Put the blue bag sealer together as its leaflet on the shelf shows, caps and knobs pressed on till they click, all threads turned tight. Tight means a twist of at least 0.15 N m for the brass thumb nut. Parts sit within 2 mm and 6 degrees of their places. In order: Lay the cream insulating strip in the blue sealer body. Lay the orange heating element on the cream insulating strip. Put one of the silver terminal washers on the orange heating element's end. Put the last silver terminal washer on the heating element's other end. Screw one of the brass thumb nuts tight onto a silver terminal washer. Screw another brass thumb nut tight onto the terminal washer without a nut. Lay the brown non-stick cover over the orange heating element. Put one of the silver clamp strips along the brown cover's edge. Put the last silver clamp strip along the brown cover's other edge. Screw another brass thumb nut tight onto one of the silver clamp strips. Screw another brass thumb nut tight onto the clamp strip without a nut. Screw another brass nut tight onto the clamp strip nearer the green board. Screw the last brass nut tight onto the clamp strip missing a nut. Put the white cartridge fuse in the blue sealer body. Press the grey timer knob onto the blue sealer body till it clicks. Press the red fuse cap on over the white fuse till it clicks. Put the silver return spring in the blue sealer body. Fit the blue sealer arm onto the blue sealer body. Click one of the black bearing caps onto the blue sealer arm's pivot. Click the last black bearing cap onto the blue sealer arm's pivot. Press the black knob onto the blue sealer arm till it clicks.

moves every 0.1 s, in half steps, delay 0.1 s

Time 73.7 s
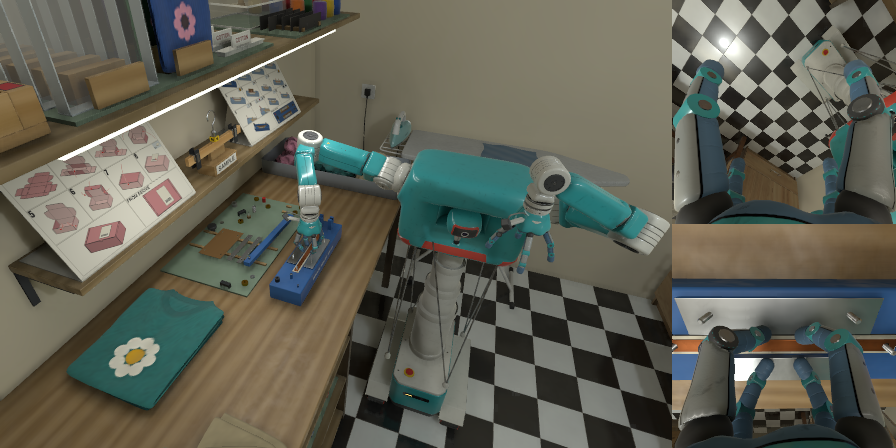C536 R487718518500600502589499545035t500474623i523500623m500523623r477500623e481655589 L621653440500600500405500532126t500573623i573500623m500427623r427500623e686632439

Rt500511497i486500494m500486494r513500495
R500498500t500513495i483500492m500483492r516500492
R502490501t500507498i491500496m500491496r509500496
R502482501t500496501i506500502m500506502r495500502
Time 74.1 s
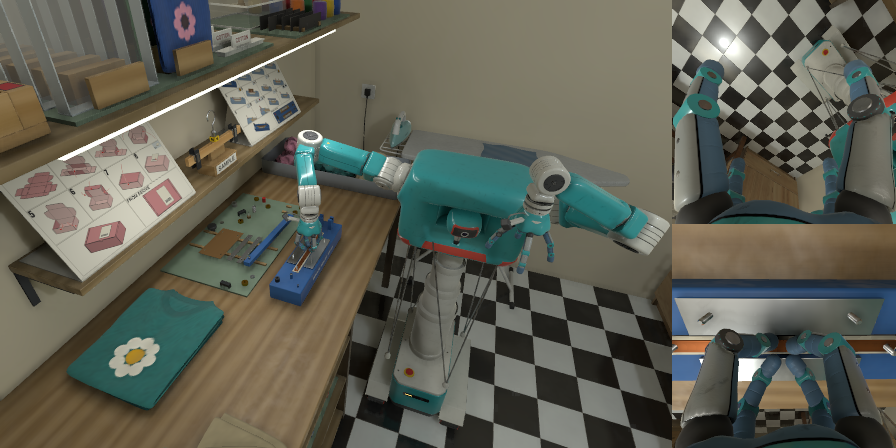C536 R486718518500600502589499545011t500485619i510500618m500509618r489500618e481655589 L621653440500600500405500532126t500573623i573500623m500427623r427500623e686632439

R501476503t500490504i515500506m500515506r486500506
R499472502i514500505m500515505r487500505
R500472500
R500474500501500498500r496500501
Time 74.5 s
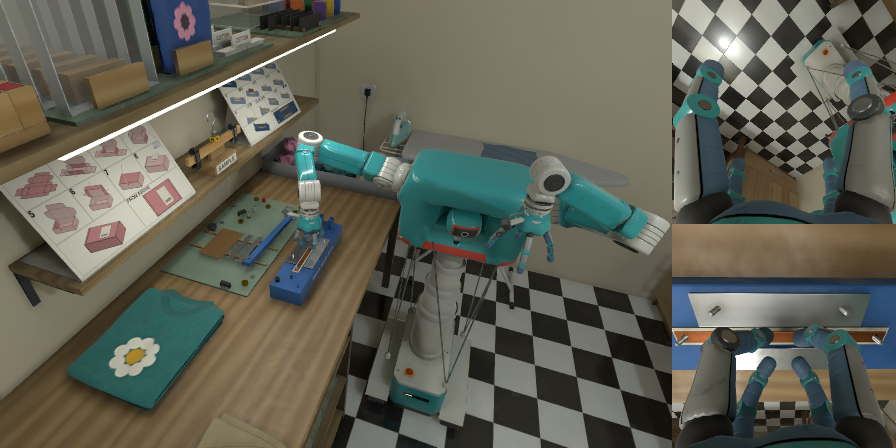C536 R487714518500600502589499545029t500478623i520500622m500520622r480500622e481656589 L621653440500600500405500532126t500573623i573500623m500427623r427500623e686632439

R502480501
R500484500
hold
R501496503
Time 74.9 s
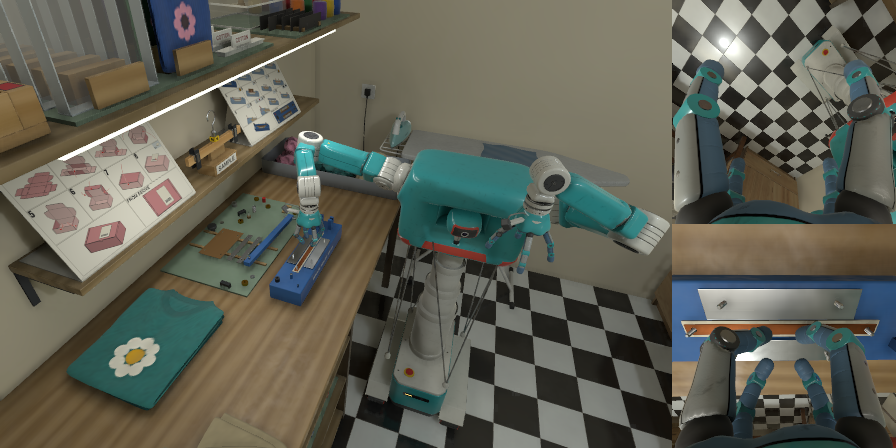C536 R487709518501600502589498545035t500476623i524500623m500524623r476500623e481655589 L621653440500600500405500532126t500573623i573500623m500427623r427500623e686632439

R501498503
hold
Rt500499500i501500500r499500500
Rt500493502i511500503m500507502r489500503
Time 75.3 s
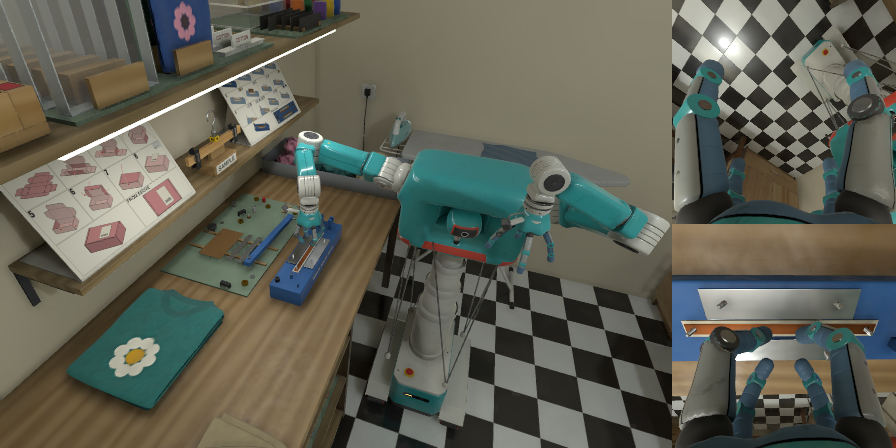C536 R487709518501600503589498545035t500476623i524500623m500524623r476500623e481656589 L621653440500600500405500532126t500573623i573500623m500427623r427500623e686632439

Rt500477505i533500504m500522505r467500503
Rt500462502i555500496m500538502r446500496
Rt500463499i559500485m500540498r441500485
Rt500473495i543500482m500529495r457500482
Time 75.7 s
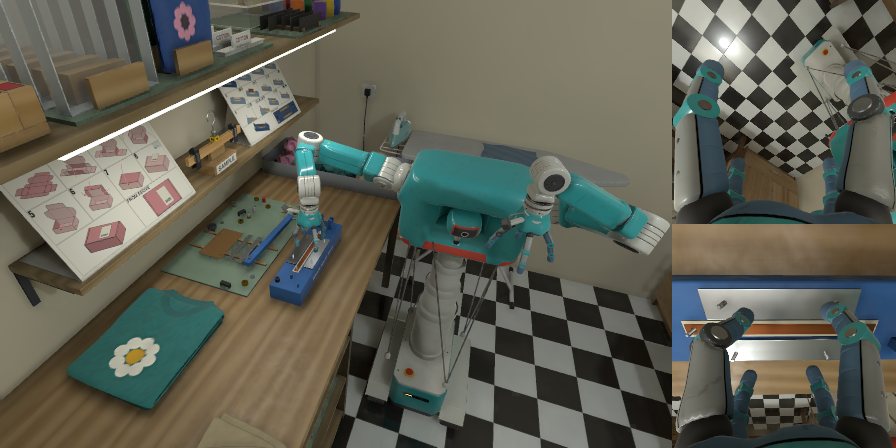C536 R487709518501600503589498545090t500447628i563500626m500550628r437500626e481656589 L621653440500600500405500532126t500573623i573500623m500427623r427500623e686632439

Rm500516496
Rt500494498i509500492
Ri504500496
Rr497500497
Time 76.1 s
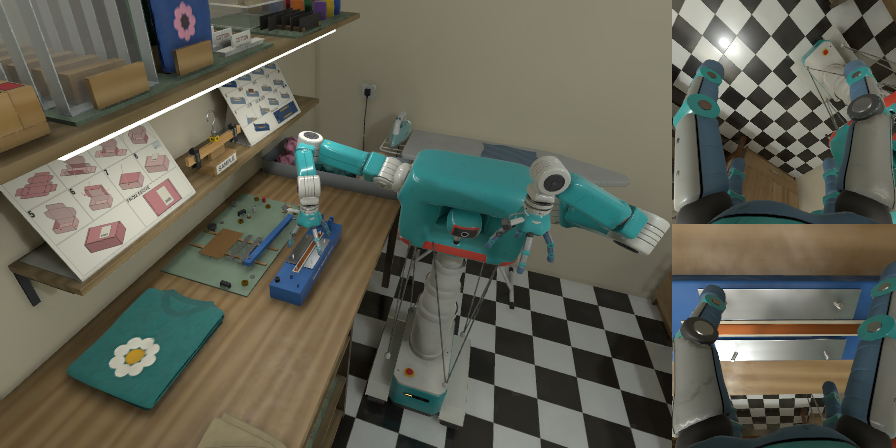C536 R487709518501600503589498545126t500428623i594500611m500572623r407500611e481655589 L621653440500600500405500532126t500573623i573500623m500427623r427500623e686632439

R497498501500502500500t500505500m500496500r497500497
R478500502500514500500t500513500m500488500
R456500505499528502500m500488500
R432502508499542502500t500510500m500489500
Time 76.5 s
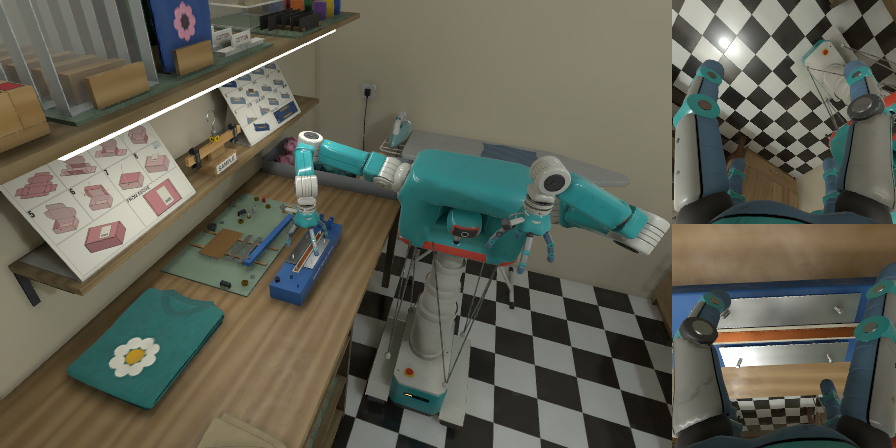C536 R483710518501600502593498538115t500436624i593500612m500565624r407500611e481656589 L621653440500600500405500532126t500573623i573500623m500427623r427500623e686632439

R414504507499552502500t500506500m500489500
R403506506499558502500t500505500m500489500
R405506507499558502500t500505500m500489500e499478486
R416504508499552502500t500506499m500489499e497476480
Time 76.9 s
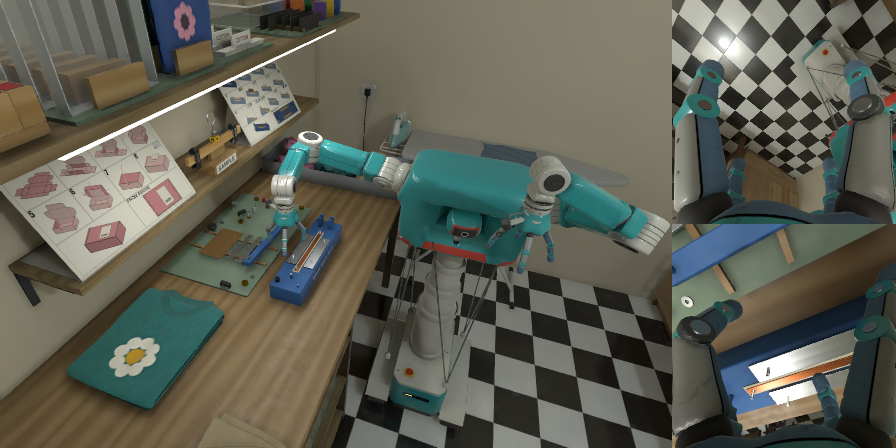C536 R464711519501600501600499499094t500445624i593500612m500552624r407500611e481656589 L621653440500600500405500532126t500573623i573500623m500427623r427500623e686632439

R430502507499542502500t500507499m500489496
R451500502499530502500t500508500m500488493
R470500501500520500500t500508500m500487489
R486498501t500508498m500488491
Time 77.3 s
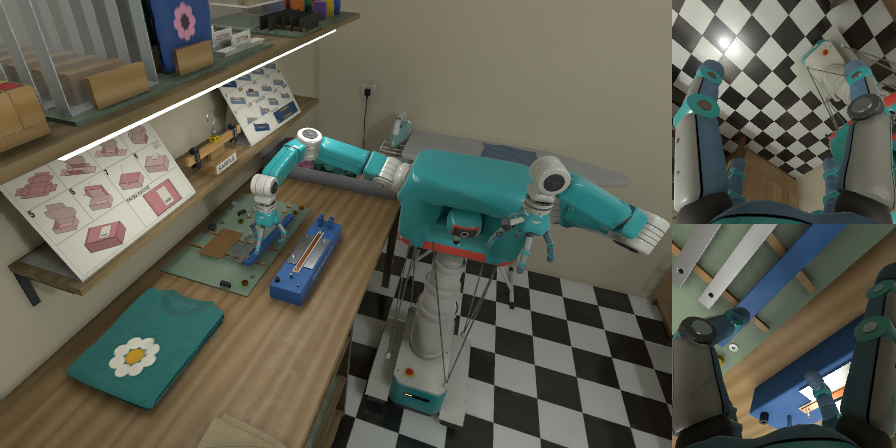C536 R451712520501600501596499472074t500452623i593500612m500539620r407500611e481651585 L621653440500600500405500532126t500573623i573500623m500427623r427500623e686632439

R496498503t500508495m500489494
Rt500510492m500490498
Rt500512490m500494499
Rt500511493m500495500
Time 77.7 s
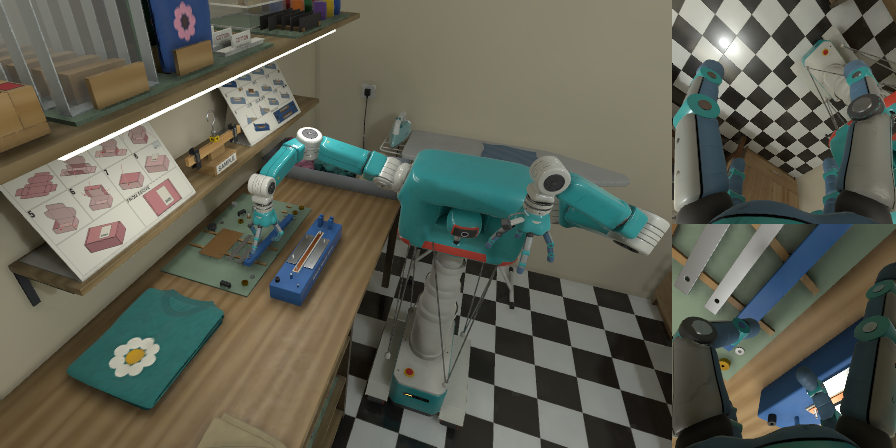C536 R449712520501600501595499468046t500465617i593500612m500524611r407500611e481650584 L621653440500600500405500532126t500573623i573500623m500427623r427500623e686632439

Rt500508496m500496500
Rt500506499
Rt500505500
Rt500505500 B508500501
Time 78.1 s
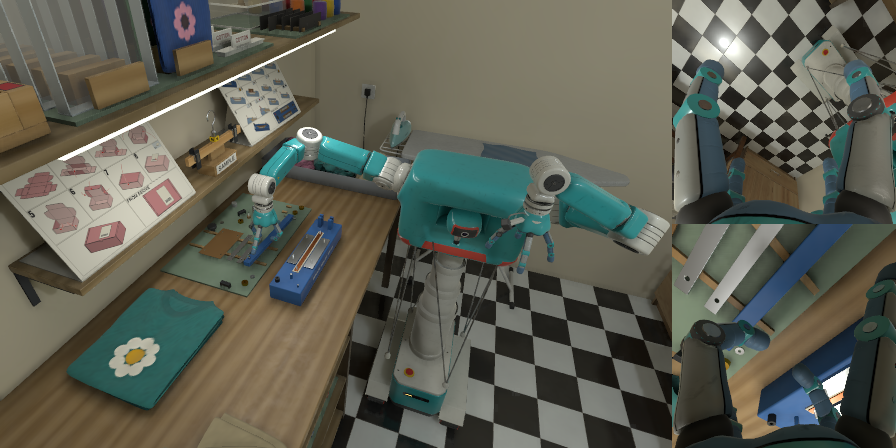C536 R449712520501600501595499468031t500475611i593500612m500520611r407500611e481651584 L621653440500600500405500532126t500573623i573500623m500427623r427500623e686632439

Rt500503499m500498499 B523500501
Rt500505497i502500498m500493496r499500499 B537500503
Rt500501499i504500497m500498499r497500497 B545500504
Rt500501501m500502501 B546500505
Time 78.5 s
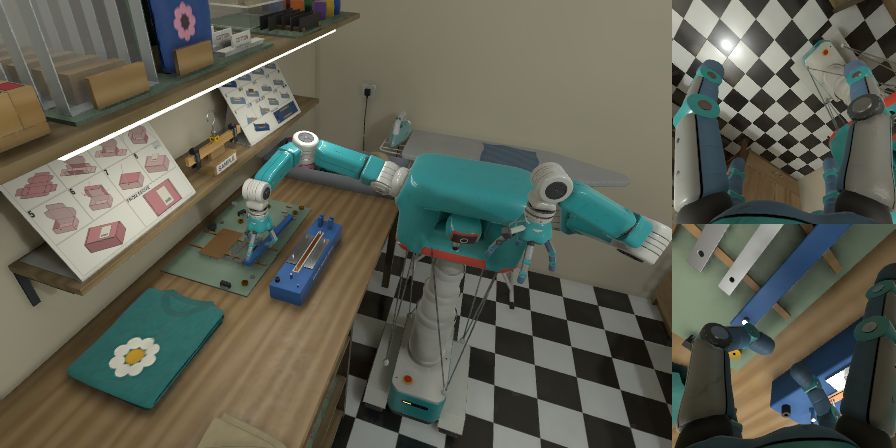C536 R445712508501600501595499468022t500481610i592500612m500516609r407500612e478651576 L617653429500600500405500532126t500573623i573500623m500427623r427500623e683632430

Ri503500497 B540501504
Rt500500501i503500497 B528501503
Ri503500497
Ri503500497
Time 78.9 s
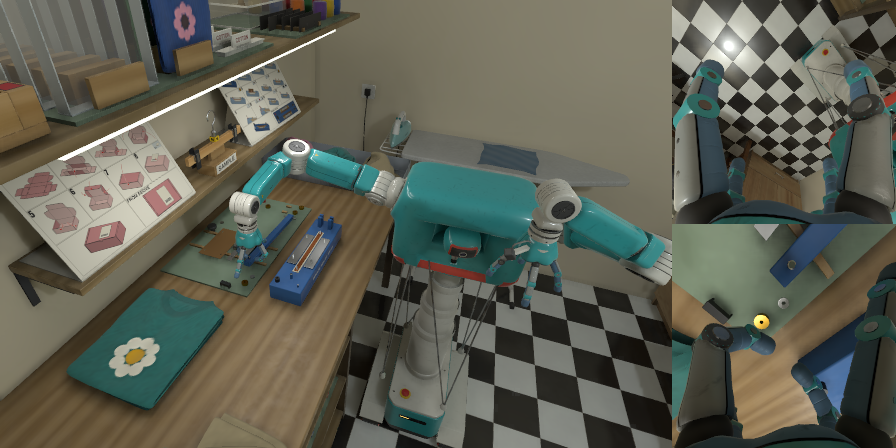C536 R441713492501600501595499469025t500481611i593500611m500519611r407500612e472651558 L613654414500600501405500531126t500573623i573500623m500427623r427500623e679632415

hold
hold
hold
hold
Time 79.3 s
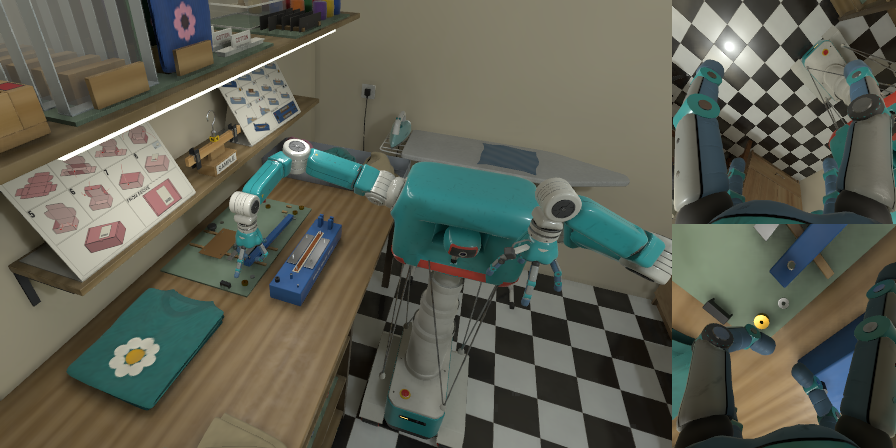C536 R441712492501600501595499469025t500481611i593500612m500520611r407500612e472651557 L613653414500600500405500531126t500573623i573500623m500427623r427500623e679632414

hold
hold
hold
R497516505 B500500500
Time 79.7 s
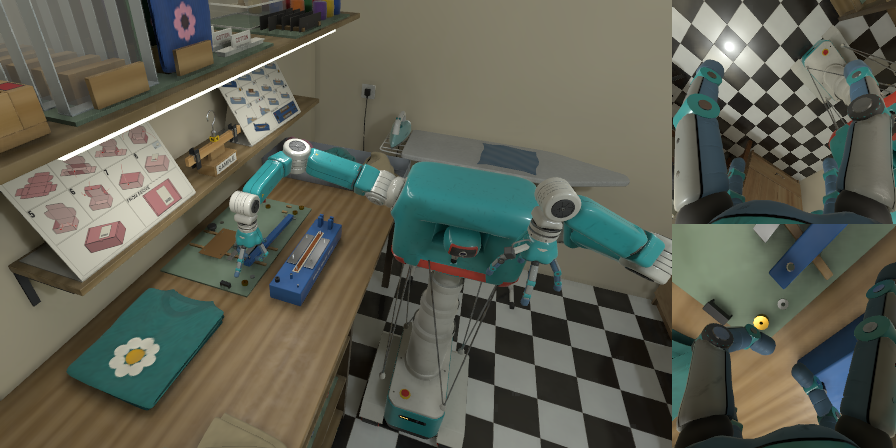C536 R441712493501600501595499469026t500481611i593500612m500520611r407500612e472651557 L613653415500600500405500531126t500573623i573500623m500427623r427500623e679632414

R495538513
R492558518
R491572520
R495568513
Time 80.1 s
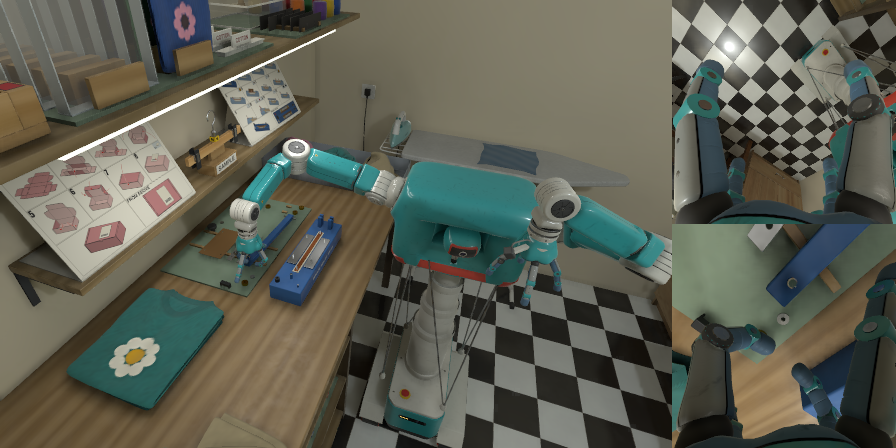C536 R440722495501600501595499469026t500481611i593500612m500520611r407500612e472651558 L613653415500600500405500531126t500573623i573500623m500427623r427500623e679632414

R499556506e500454454
R499538502e504444443
R499522502
R499512502
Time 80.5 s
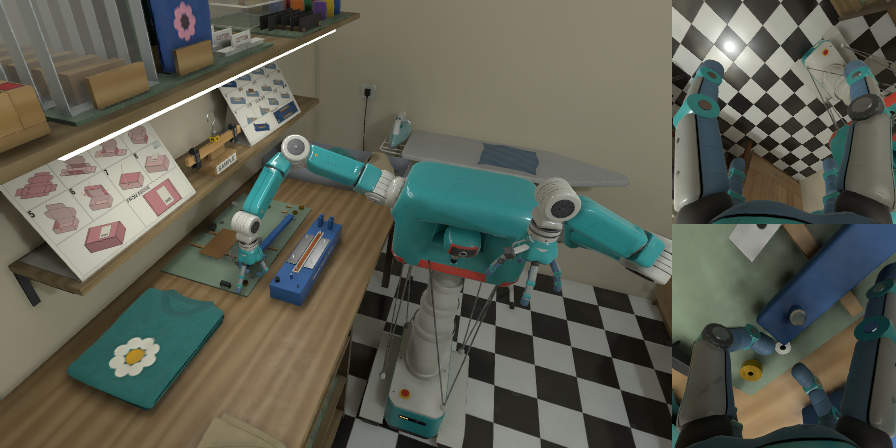C536 R439734497501600501595499469026t500481611i593500612m500520611r407500612e472643549 L613653415500600500405500531126t500573623i573500623m500427623r427500623e679632414

hold
hold
hold
hold
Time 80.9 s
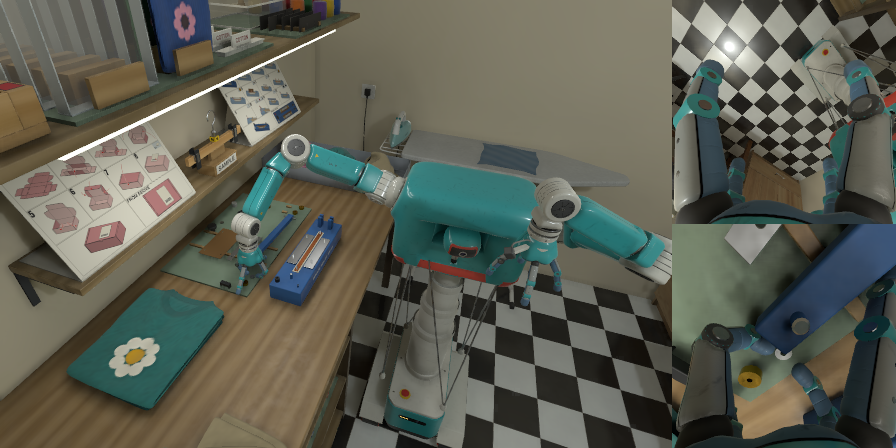C536 R439735497501600501595499469026t500481611i593500612m500520611r407500612e472641546 L613653415500600500405500531126t500573623i573500623m500427623r427500623e679632414

hold
R500496500
R501496498
hold
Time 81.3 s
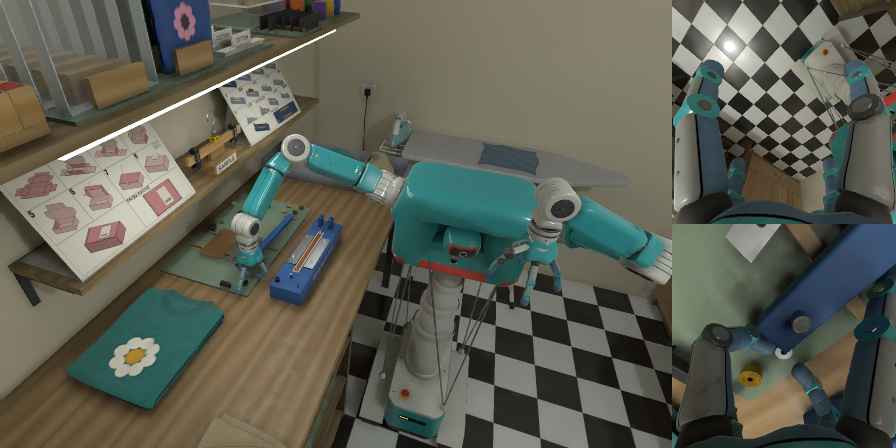C536 R439735496501600501595499469026t500481611i593500612m500520611r407500612e472641545 L613653415500600500405500531126t500573623i573500623m500427623r427500623e679632414

hold
hold
R501498503
R501500503
R500504504
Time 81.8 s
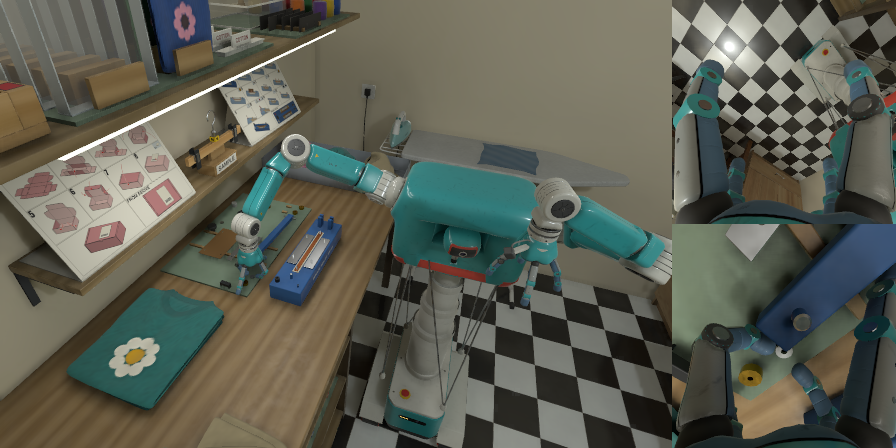C536 R439735496501600501595499469026t500481611i593500612m500520611r407500612e472640545 L613653415500600500405500531126t500573623i573500623m500427623r427500623e679632414

R501504503
R501504503
R502504501
R501504503
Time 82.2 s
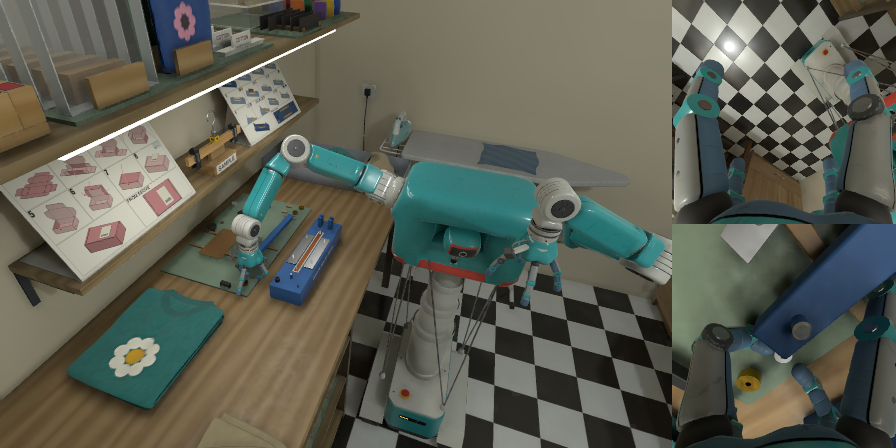C536 R439737497501600501595499469026t500481611i593500612m500520611r407500612e472640544 L613653415500600500405500531126t500573623i573500623m500427623r427500623e679632414

R502498501
Ri502500498
Ri504500497
hold
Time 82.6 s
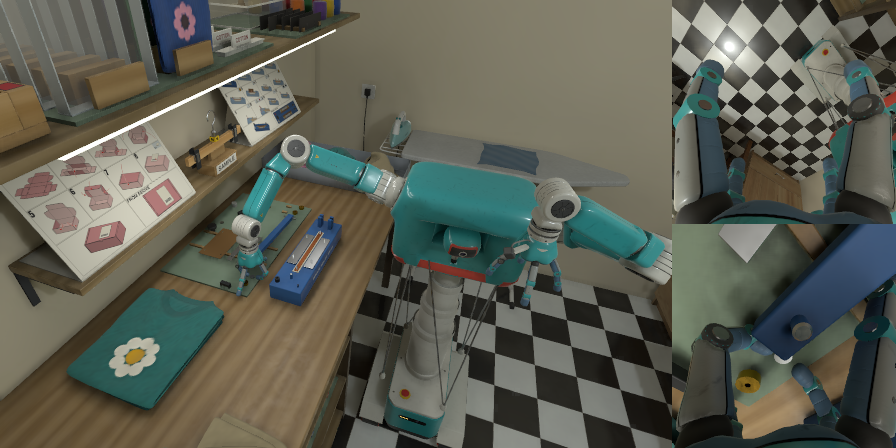C536 R439737497501600501595499469026t500481611i592500612m500520611r407500612e472640543 L613653415500600500405500531126t500573623i573500623m500427623r427500623e679632414

R499498502
Ri503500497
Rt500501500i502500498m500499500
Rt500504500m500495500
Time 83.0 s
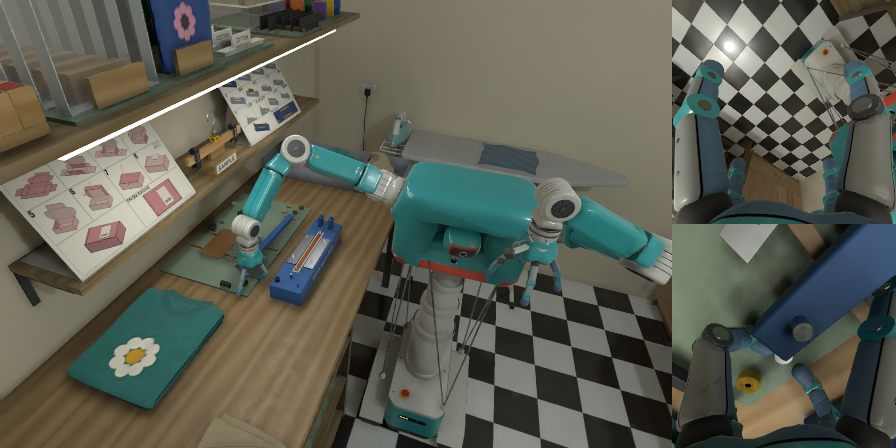C536 R439737497501600501595499469025t500481611i594500610m500520611r407500612e472640543 L613653415500600500405500531126t500573623i573500623m500427623r427500623e679632414

hold
Rt500504500m500495500
R502500501t500504500m500495500
Rt500504500m500495500
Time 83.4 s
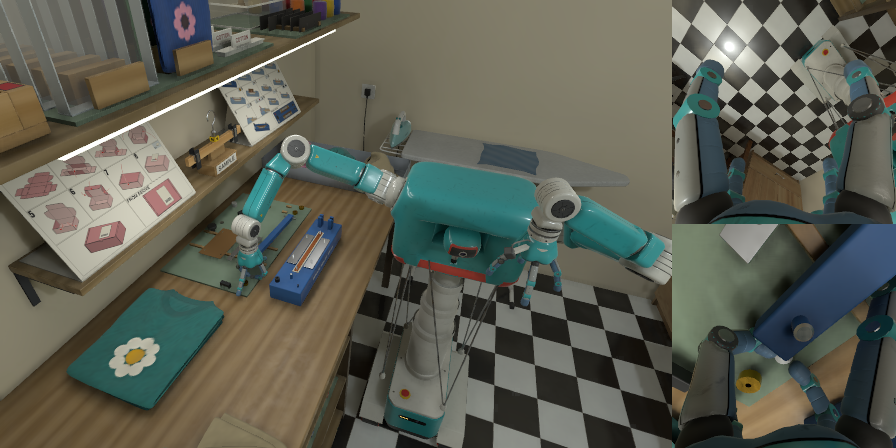C536 R439737497501600501595499469016t500485611i594500610m500515611r407500612e472640543 L613653415500600500405500531126t500573623i573500623m500427623r427500623e679632414

Rt500504500m500495500
Rt500504500m500495500
Rt500500499m500498499
Rt500502498i500500499m500495497r498500499
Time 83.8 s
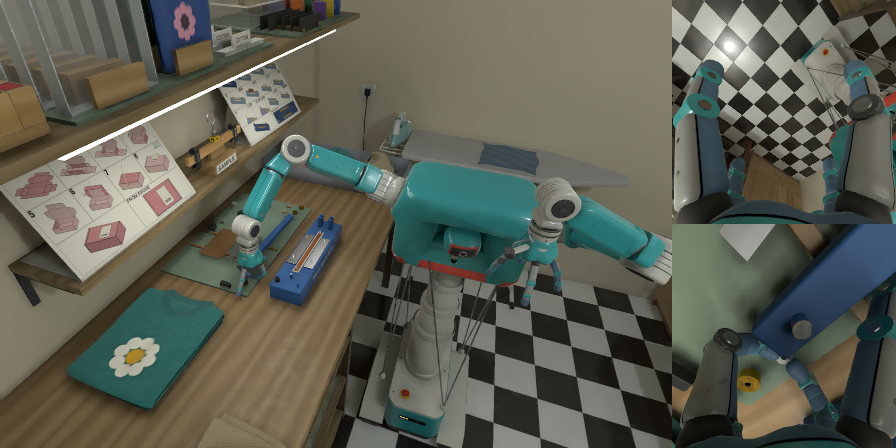C536 R439737496501600501595499469010t500488611i594500610m500512612r407500612e472640543 L613653415500600500405500531126t500573623i573500623m500427623r427500623e679632414

Ri497500502m500495496r501500501
Rt500503498i496500503m500494497r503500503
Ri496500503r505500504
Rm500495497
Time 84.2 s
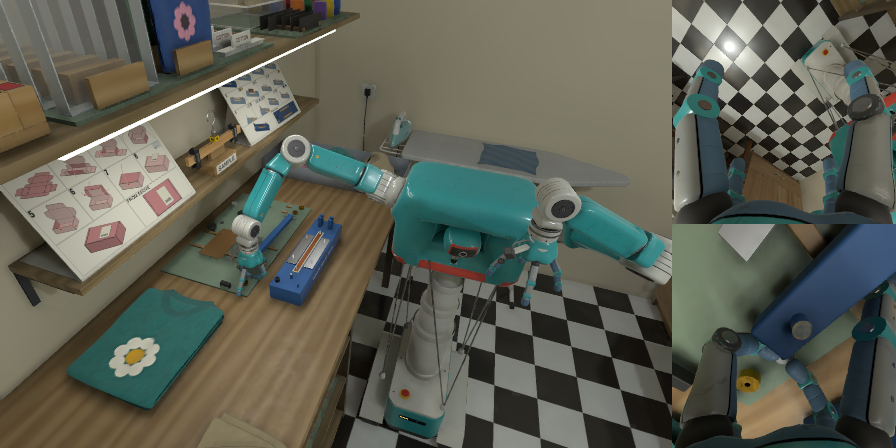C536 R439737496501600501595499469010t500488610i591500613m500512611r409500613e472640543 L613653415500600500405500531126t500573623i573500623m500427623r427500623e679632414

R499500502i497500502r504500503
Ri497500502
hold
hold
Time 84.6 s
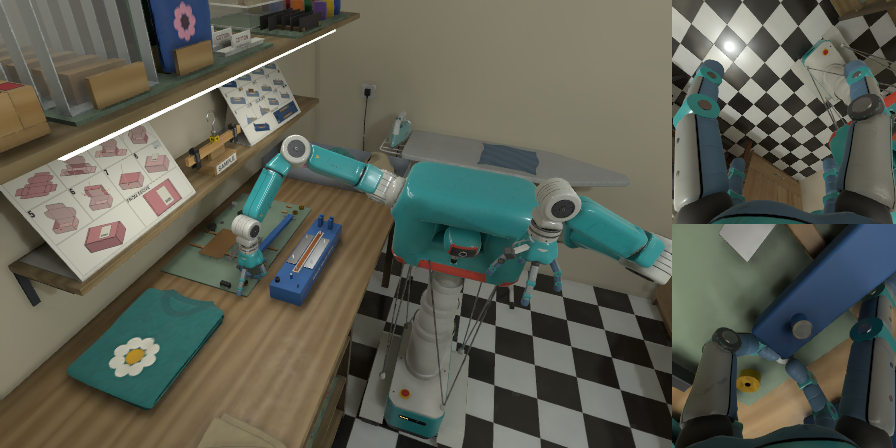C536 R439737496502600501595499469010t500488610i589500614m500512611r410500614e472639542 L613653415500600500405500531126t500573623i573500623m500427623r427500623e679632414

R499494502
R499486502
R501470503
R504450500
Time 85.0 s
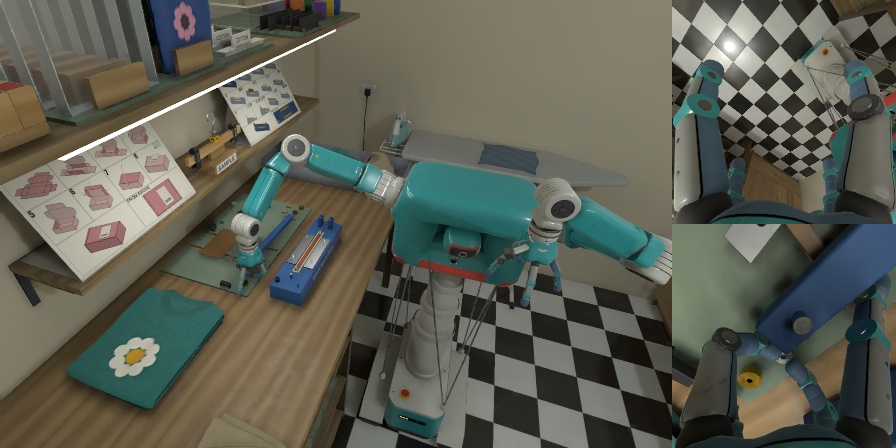C536 R439734497501600501595499469010t500488610i584500618m500512611r412500616e472640544 L613653415500600500405500531126t500573623i573500623m500427623r427500623e679632414

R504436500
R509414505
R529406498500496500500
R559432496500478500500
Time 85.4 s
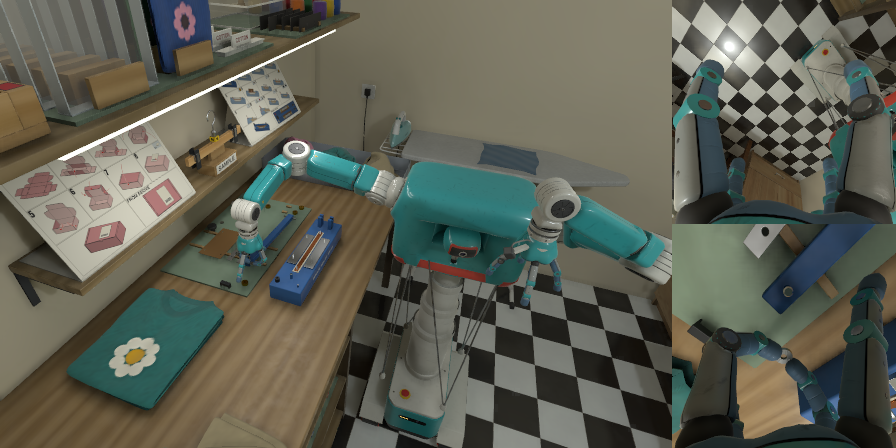C536 R441719496501600500595499469010t500488610i583500619m500512611r413500616e472653560 L613653415500600500405500531126t500573623i573500623m500427623r427500623e679632414

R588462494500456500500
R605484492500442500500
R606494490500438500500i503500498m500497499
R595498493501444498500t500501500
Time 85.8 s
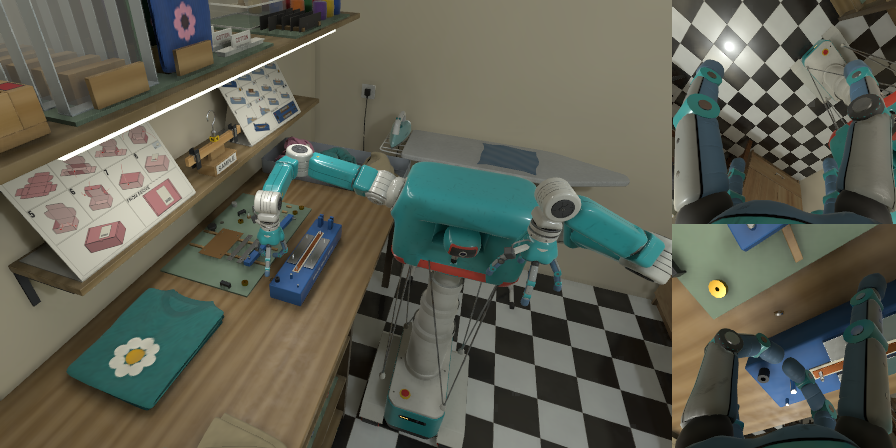C536 R457712495500600501600500498004t500491609i583500619m500508608r413500616e473658566 L613653415500600500405500531126t500573623i573500623m500427623r427500623e679632414

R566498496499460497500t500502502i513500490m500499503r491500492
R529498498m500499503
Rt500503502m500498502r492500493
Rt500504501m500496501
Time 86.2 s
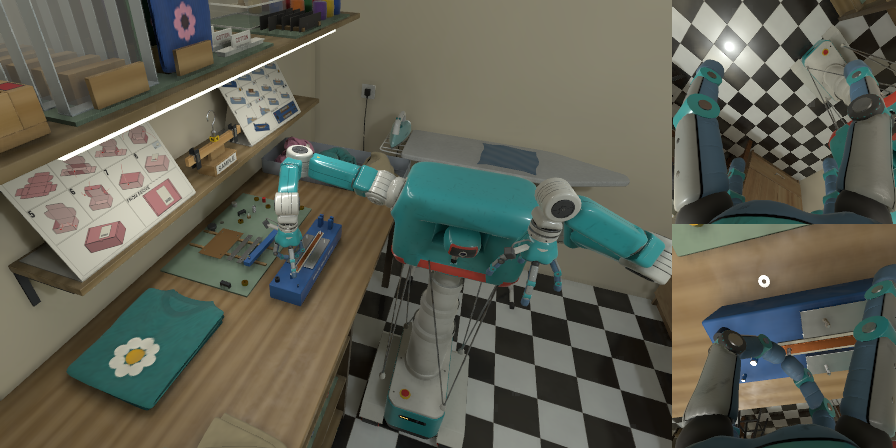C536 R472712494501600501596499527000t500492611i593500612m500506611r407500611e473660567 L613653415500600500405500531126t500573623i573500623m500427623r427500623e679632414

R495498502500508500500t500493500m500509500
R481496501500526500500t500486500m500514500
R463496500500548500500
R445496497500570500500i501500499
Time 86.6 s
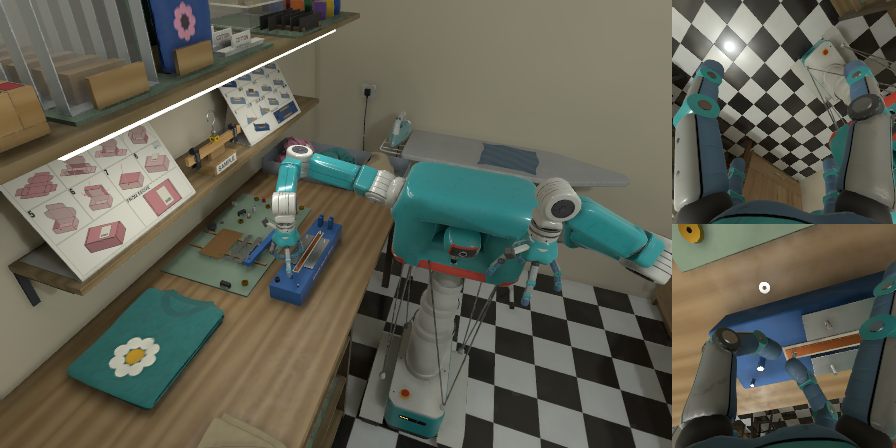C536 R470712494501600501598499518010t500488611i595500609m500511611r404500609e473660566 L613653415500600500405500531126t500573623i573500623m500427623r427500623e679632414

R430498498500578500500m500504500
R419502498500574500500
R416512499500558500500
R430528498500528500500e495466468
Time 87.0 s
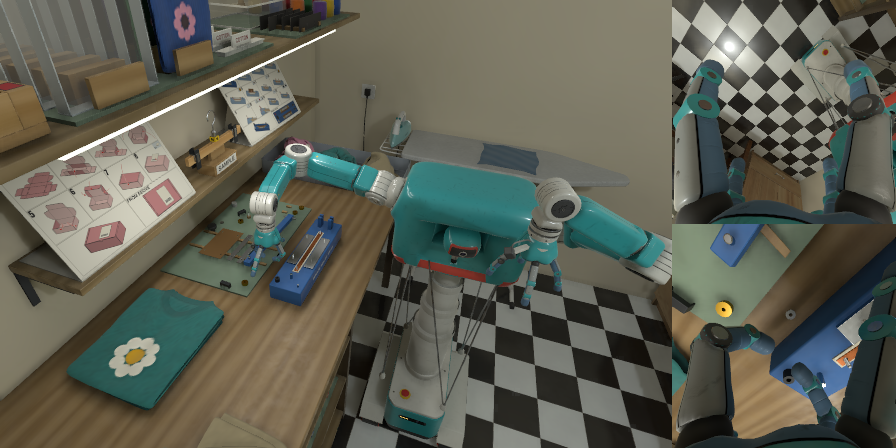C536 R453712493502600500591499459026t500480611i595500610m500519611r404500609e472657564 L613653415500600500405500531126t500573623i573500623m500427623r427500623e679632414

R450542500i502500498
R474552502
R493556501
R501556498
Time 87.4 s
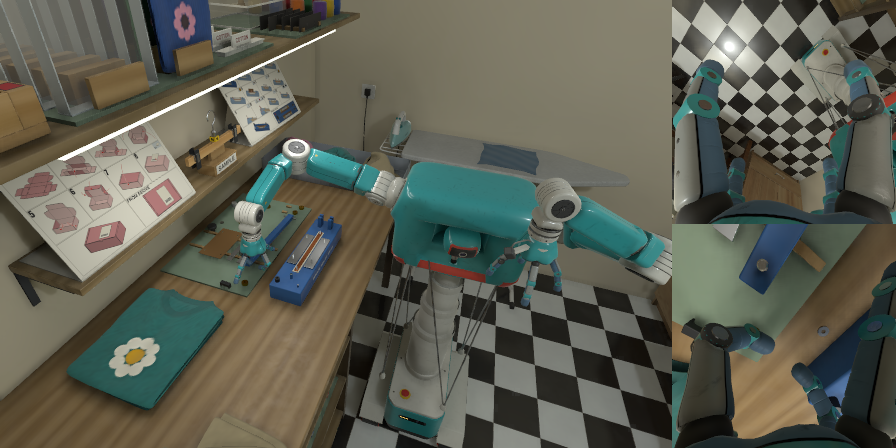C536 R443723493502600500588499453026t500480611i595500610m500520611r404500608e472651557 L613653415500600500405500531126t500573623i573500623m500427623r427500623e679633414

R503548499
R502534501
R502522501e505462457
R502508501
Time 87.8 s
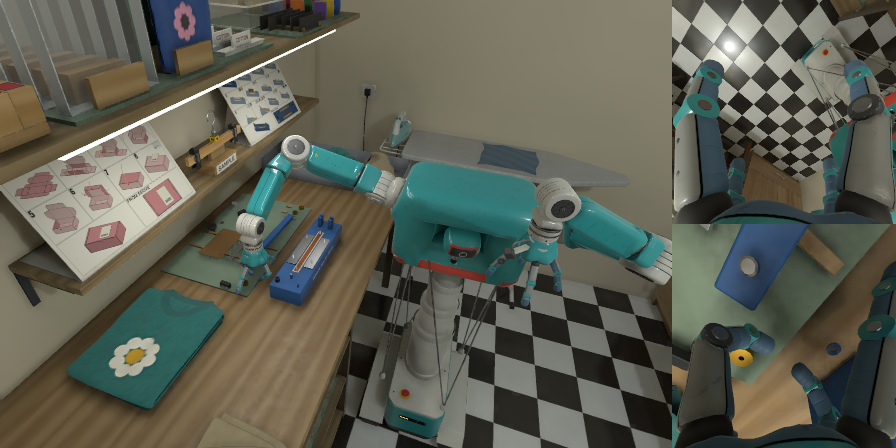C536 R444733493502600500588499453026t500480611i595500610m500520611r404500608e472644549 L613653415500600500405500531126t500573623i573500623m500427623r427500623e679633414

hold
R501498503500500500500
hold
R503496499
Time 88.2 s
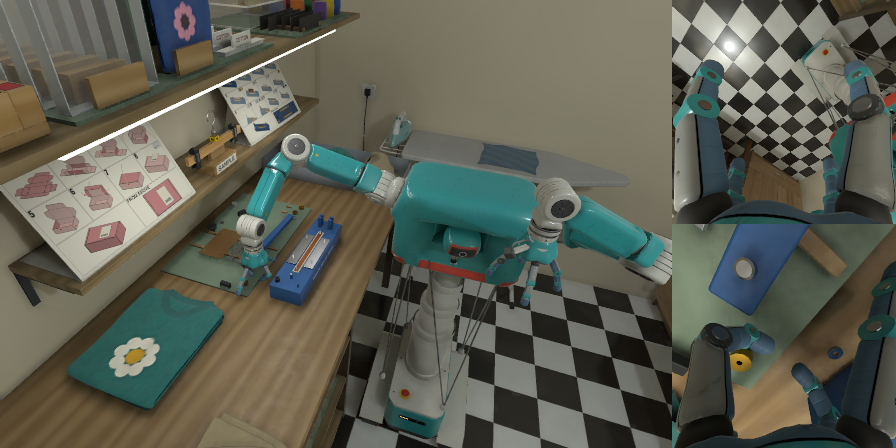C536 R444733493502600501588499453026t500480611i595500610m500520611r404500608e472641546 L613653415500600500405500531126t500573623i573500623m500427623r427500623e679632414

R508496498
R511496497
R510498499
R510498499
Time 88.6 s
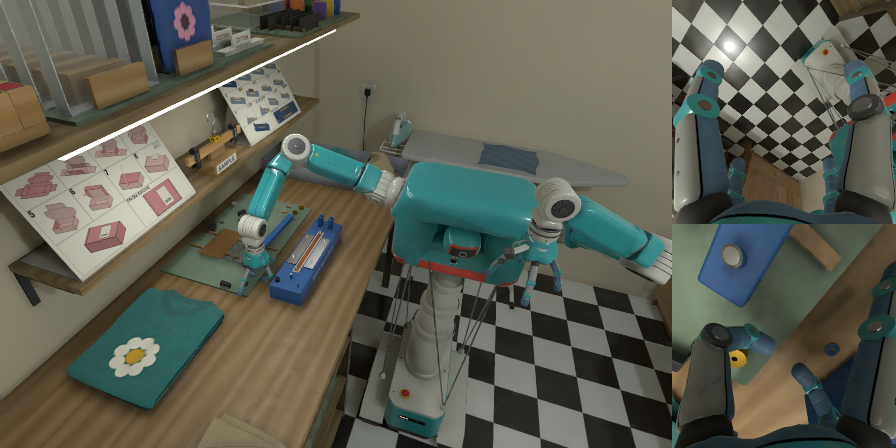C536 R445733492501600500588499453026t500480611i595500610m500520611r404500608e472641546 L613653415500600500405500531126t500573623i573500623m500427623r427500623e679632414

R513498498
R513496498
R512496500
R513498498
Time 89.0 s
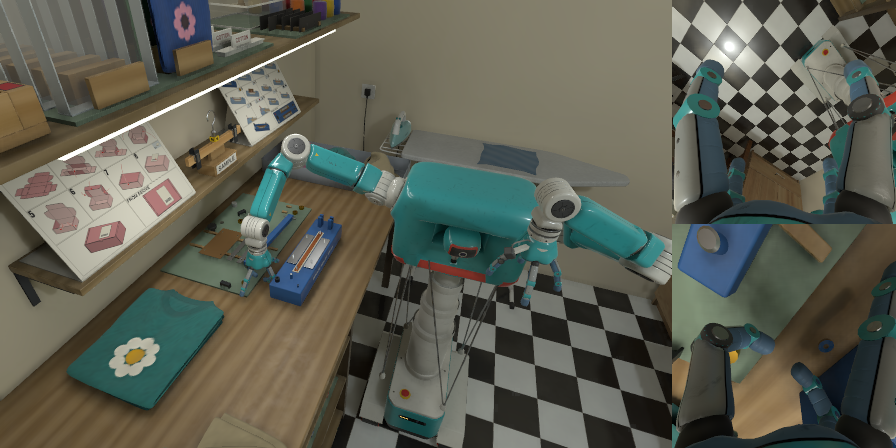C536 R447733491501600501588499453025t500480611i595500610m500518611r404500608e472641547 L613653415500600500405500531126t500573623i573500623m500427623r427500623e679632414

R515498497
R518498496m500505501
R521498495m500507502
R523498495m500509502
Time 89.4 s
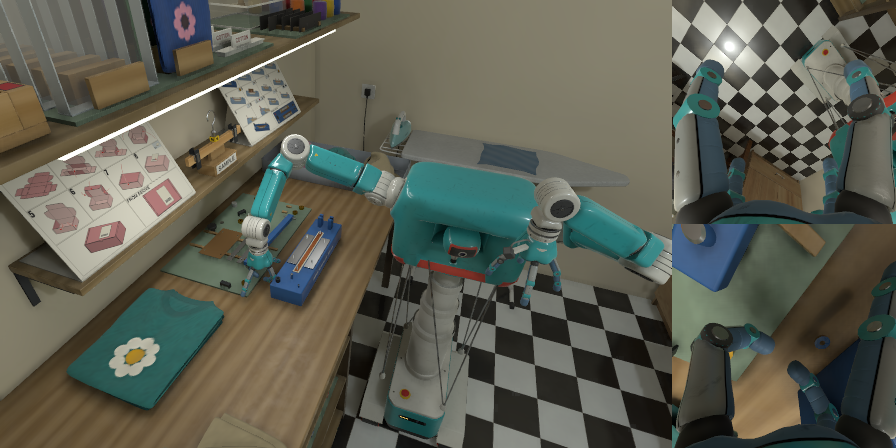C536 R448733491502600500588498452021t500480611i595500610m500514610r404500608e472642548 L613653415500600500405500531126t500573623i573500623m500427623r427500623e679632414

R523498495m500510503
R526500494m500511503
R526498494m500513503
R526498494m500514503
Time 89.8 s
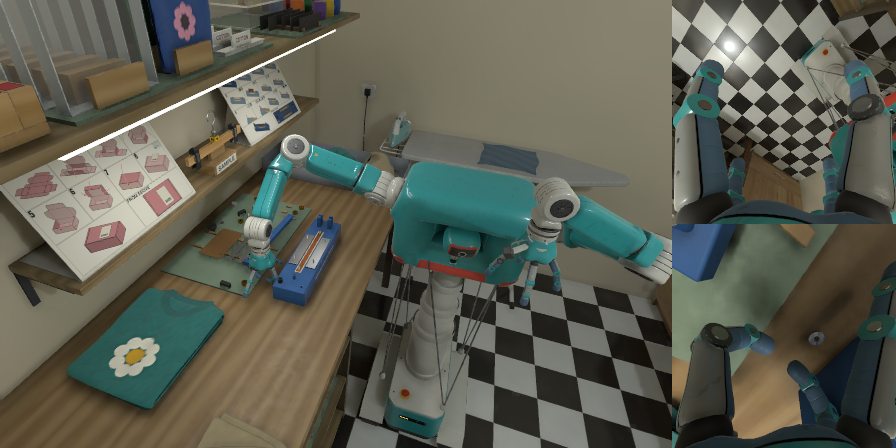C536 R451733490503600500588497452020t500480611i595500610m500514610r404500608e472643549 L613653415500600500405500531126t500573623i573500623m500427623r427500623e679632414

R525498496m500514503
R525498496m500514502
R523496495m500513502
R523496496m500513502
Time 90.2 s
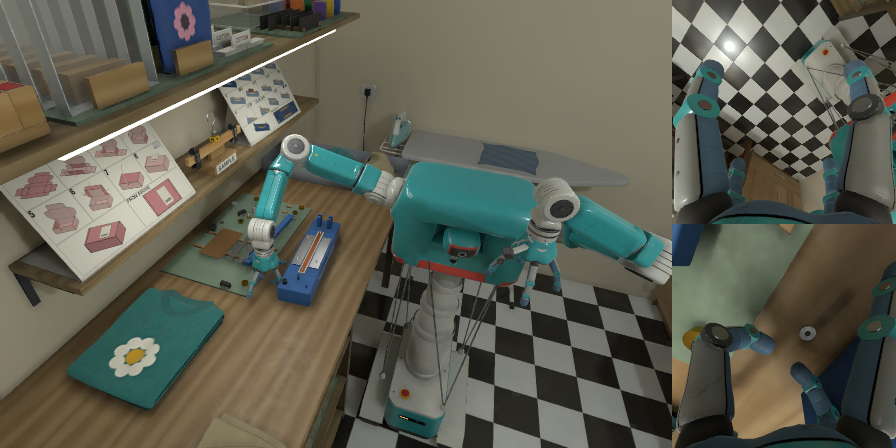C536 R453733489502600500587498452025t500480611i595500610m500519611r404500608e472642548 L613653415500600500405500531126t500573623i573500623m500427623r427500623e679632414

R523496496
R523496495
R523494495m500509501
R521494495
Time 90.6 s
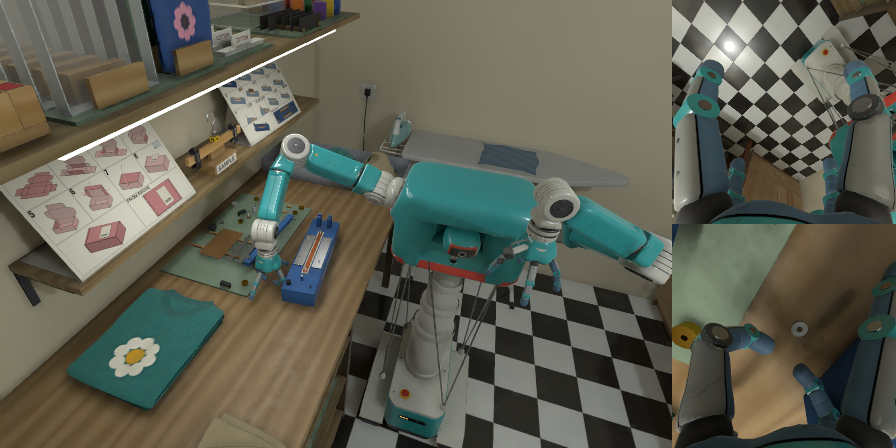C536 R456733489502600501587499452028t500480611i595500610m500522612r404500608e472641547 L613653415500600500405500531126t500573623i573500623m500427623r427500623e679632414

R515496497
Rm500508501
Rm500506501
hold
